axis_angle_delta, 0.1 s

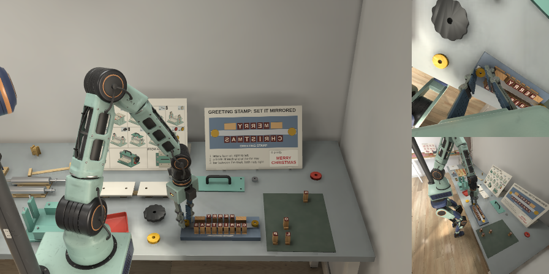R 286 -246 853, 0 1 -100, 75 -67 0, 24. Base. Camera -854 -426 2015, 81 7 -58, 5 -100 -4

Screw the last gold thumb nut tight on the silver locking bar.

position: -0.1 -0.1 0.0; rotation: 0.00 0.02 -1.00 28.5; gripper: 1.8
